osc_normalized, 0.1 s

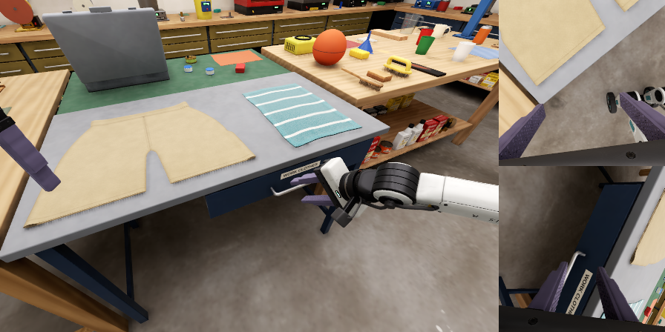R 556 -98 863, 52 45 -72, 44 58 68, 50. L 363 437 1056, 0 0 -100, 0 -100 0, 128. Base. Head 6 43. Camera 153 8 1321, 73 7 -68, 10 -100 0

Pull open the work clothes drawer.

[0.070, -0.043, -0.084, 0.059, -0.042, -0.058, 0.22, 0.000, 0.000, 0.000, 0.000, 0.000, 0.000, -1.00, 0.000, 0.000, 0.000, 0.000, 0.000]
